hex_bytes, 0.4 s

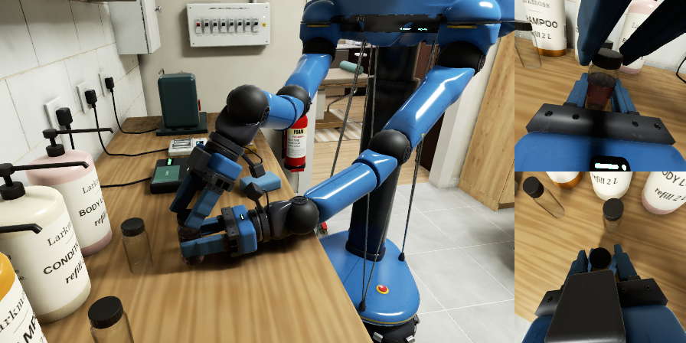R -132 319 483, -51 77 -39, -61 0 79, 51. L -136 377 481, -97 7 -24, -24 0 97, 42. Camera 423, -1 44 90, 100 1 0

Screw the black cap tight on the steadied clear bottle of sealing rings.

8028018009197FF6AD759800800801800800800A64
